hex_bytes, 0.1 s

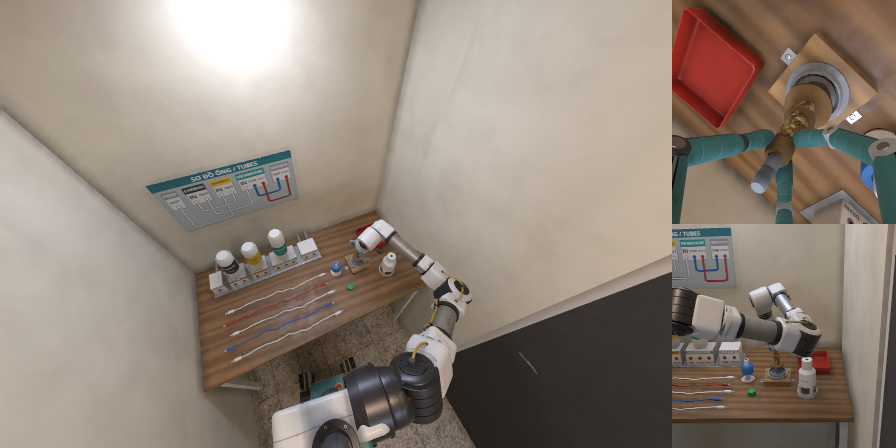R 123 1036 634, -3 91 41, -83 20 -52, 18, tips 0 -16 198, 12 8 198, -13 8 199. Base. Camera 1212, 0 79 61, 100 0 0

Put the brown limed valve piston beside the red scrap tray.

79F7BB6F1800800800FC1800800800800800800800800800800800800
